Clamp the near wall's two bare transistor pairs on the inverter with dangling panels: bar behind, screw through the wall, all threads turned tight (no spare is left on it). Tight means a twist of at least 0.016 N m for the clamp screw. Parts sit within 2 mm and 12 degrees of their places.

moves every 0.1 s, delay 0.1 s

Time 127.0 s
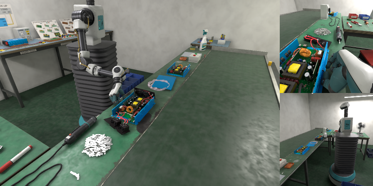C528 R473634463543582463440495420002t518535606i518559608m506543574r490541566l479539559e398595543

R494492505
R492489505
R492485505
R491481505
R493485505
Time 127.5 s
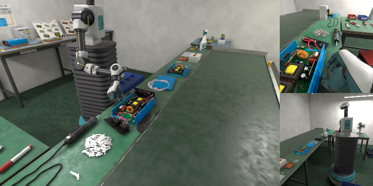C528 R470630465544582463440495420002t518535606i518559608m506543574r490541566l479539559e394595543

R497492503
hold
hold
hold
R502484498499496507500t500498500i500503500
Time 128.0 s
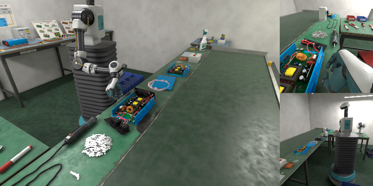C528 R468627466543582463440496420002t518535606i518559608m506543574r490541566l479539559e391595542

R504470495499492513500t499489501i498511500
R505462494498491517500
R504463494499491518500t500492501
R504463494499491518500t500497500
R503464494499491517500t500499499
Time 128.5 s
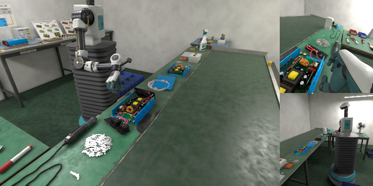C528 R469613463527590466454481413018t517524607i517570608m506543574r490541566l479539559e396593537

R503476495499491517500
R502487495500491518500
R502496495500491518500
R502497495500491518500
R502498495500491518500
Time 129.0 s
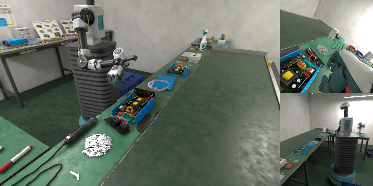C528 R469605460504595468477470408019t517523606i517570608m506543574r490541566l479539559e404590534

R502498496501492517500
R501499496501492518500
R501499496501492518500
R500499495502492518500
R500499496502492517500
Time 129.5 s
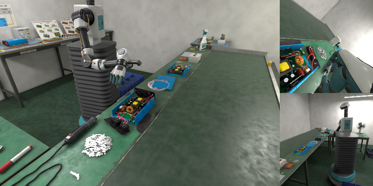C528 R469605457479592468500468405019t517523606i517570608m506543574r490541566l479539559e411588534

R500498496502492517500
R500499497502492518500
R500498496503492518500
R500499496503492518500
R500499496503492518500
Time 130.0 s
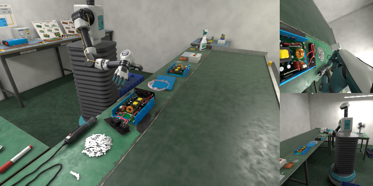C528 R469605454455583468523476406019t517523606i517570608m506543574r490541566l479539559e417587534

R499500497503493518500
R499499497504493518500
R500499497504493518500
R500497497504492518500
R500495498504493516500
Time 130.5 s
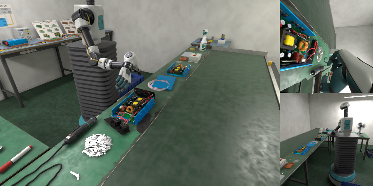C528 R468605452435568465540492409019t517523606i517570608m506543574r490541566l479539559e423584534

R499495499503496510500
R499497500501498504500
hold
hold
hold
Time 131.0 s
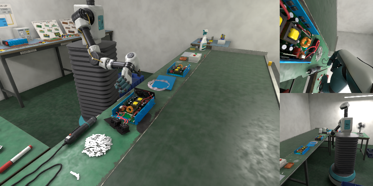C528 R468604451429560463546500411019t517523606i517570608m506543574r490541566l479539559e426583534

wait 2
B500500504
B501500510
B502499517
B502499524
R500498501 B502499532
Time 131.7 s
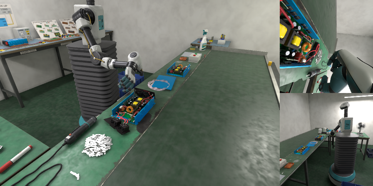C528 R475604453431560461549500413019t517523606i517570608m506543574r490541566l479539559e428583535

B503499538
B504499544
B504499551
B504498556
B505498561
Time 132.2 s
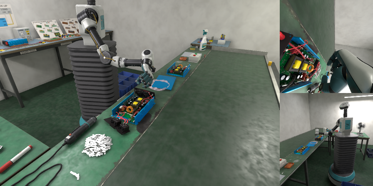C528 R503604467438560450563500422019t517523606i517570608m506543574r490541566l479539559e443583539

B506498566
B506498570
B506498574
B506498577
B507498580
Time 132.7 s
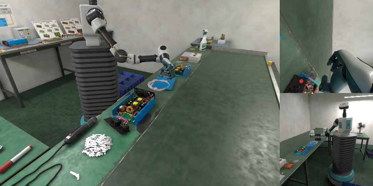C528 R543604498453560435581500441019t517523606i517570608m506543574r490541566l479539559e465583551

B507498581
B507498581
B507498583
B507498583
B507498583
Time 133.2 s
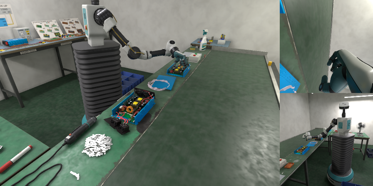C528 R578604546476560424595500469019t517523606i517570608m506543574r490541566l479539559e487583573

B506498581
B506498579
B506498576
B506498573
B506498569
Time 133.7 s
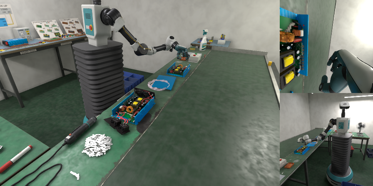C528 R596604601500560420600500500019t517523606i517570608m506543574r490541566l479539559e501583600

B506498565
B505498560
B504498556
B504498550
B504499543
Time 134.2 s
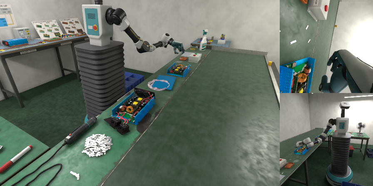C528 R598604646518560422597500523019t517523606i517570608m506543574r490541566l479539559e506583623

B503499537
B502499531
B502499524
B502500517
B501500510
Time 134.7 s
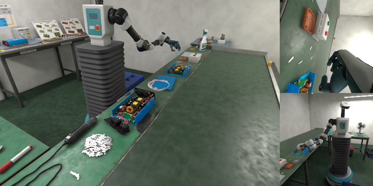C528 R594604669528560425594500535019t517523606i517570608m506543574r490541566l479539559e507583636

hold
hold
hold
hold
hold
R499514498
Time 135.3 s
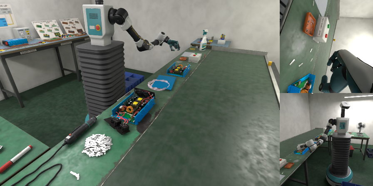C528 R594604671529560425593500536019t517523606i517570608m506543574r490541566l479539559e507583638

R500530497
R500540496
R500540496
R499540496500501500500
R500538496
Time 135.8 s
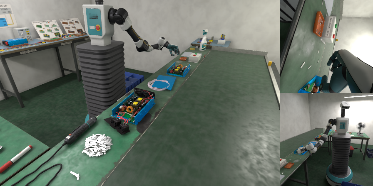C528 R595618670528560425594500535019t517523606i517570608m506543574r490541566l479539559e505584638

R500531498
R499524499
R498514500
R499508499
R499503499
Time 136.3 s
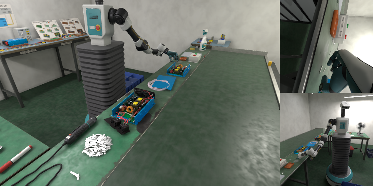C528 R595633669527560425594500534019t517523606i517570608m506543574r490541566l479539559e504583642

R499502499
R499501500
hold
hold
hold
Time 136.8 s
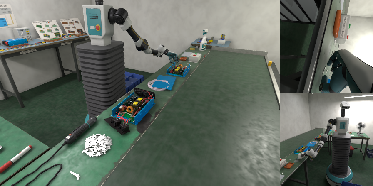C528 R595635669528560425594500535019t517523606i517570608m506543574r490541566l479539559e504582643

hold
hold
hold
R499497499
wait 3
R498498499
hold
R498499499
R499500499
R499500500
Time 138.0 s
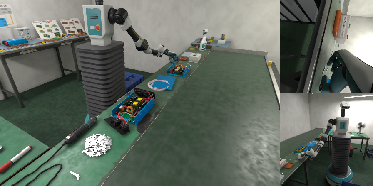C528 R595635669528560425594500535019t517523606i517570608m506543574r490541566l479539559e504583642

R499499500
R499499500
R498500499
R498500499
R499498499
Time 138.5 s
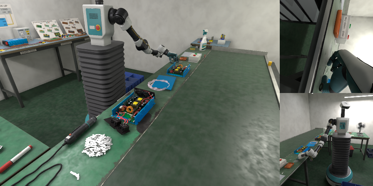C528 R595636669528560425594500535019t516523606i517571608m506543574r490541566l479539559e504582643

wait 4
Rt501500501
Rt501501501i501499500
Rt501505501i501495500
Rt501505500
Ri500495500
Ri500495500
Rt501502500i501495500
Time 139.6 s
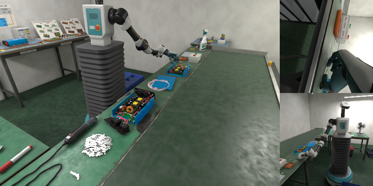C528 R595636669528560425594500535012t517528607i518566608m506543574r490541566l479539559e504582643

Rt501502500i501495500
Rt501503500i501494500
R498499499t500500499i500498498
R498499499t500503498i500496497m500501498r500500498l500501498
Rm500500497r500500497l500500497
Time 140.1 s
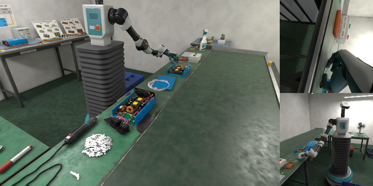C528 R595636669528560425594500535009t517529607i518562609m506543574r490541566l479539559e504582643

Rt501504499i501495498m500500497
Rm500500497r500500497l501500498
Rm500500497r500500497l501501498
hold
Rm500500497r500500497l500500498
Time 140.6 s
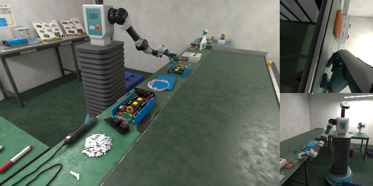C528 R595636669528560425594500535009t517529607i518563608m506543569r490540561l479539556e504582643

hold
Rm500501497r499501498l500501498
R499498499
R499497499
R499495499
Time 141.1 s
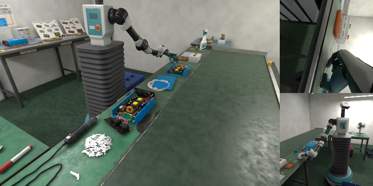C528 R595636669528560425594500535009t517529607i518563608m506544565r490541558l479541553e504582643

R499493499t500503498r500501499
R499491499t500502498i501496498m500500501r500501500l500500501
R498490500m500500502r500500501
R498490500r500500502
R499490500m500500502l501500501
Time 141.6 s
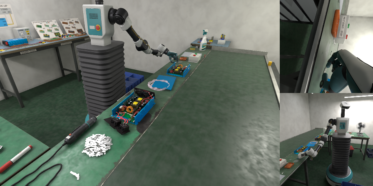C528 R595634669528560425594500535009t518529607i518563608m506544566r490542558l478541553e504583641

R499491499
R499494499
hold
hold
R499497500504500501500
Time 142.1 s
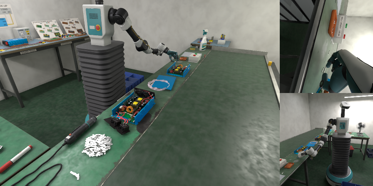C528 R595631669528560425594500535009t518529607i518563608m506544567r490542560l479541554e504584640

R500497500509500503500
R500496499511500504500
R500496499511500504500
R500497499511500504500
R500497499512500504500
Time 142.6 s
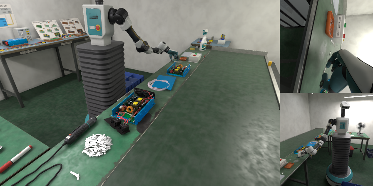C528 R595631669524571434594500535009t518529607i518563608m506544568r490542560l479541554e505585636

R500497499512500504500t498501499r500500501l500499501
R500497499511500504500
R500497500511500504500
R500497500511500504500
R500497499511500504500
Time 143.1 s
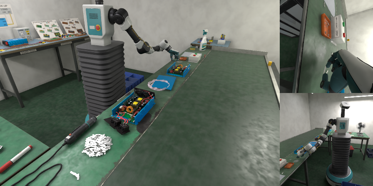C528 R595631669519584449594500535010t517529607i518563608m506544568r490542561l478540555e507586628

R500497499512500504500
R500497499512500504500
R500497499511500504500
R500497499511500504500
R500497500511500504500
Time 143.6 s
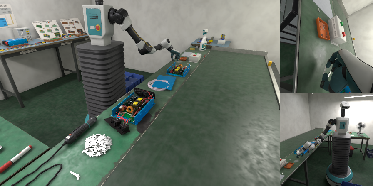C528 R596631670512593466594500535009t517529607i518563608m506544568r490542561l478540555e510585620

R500498500511500504500
R500498499511500504500
R500497499512500503500
R500497499512500504500t501502499
R500497499511500504500
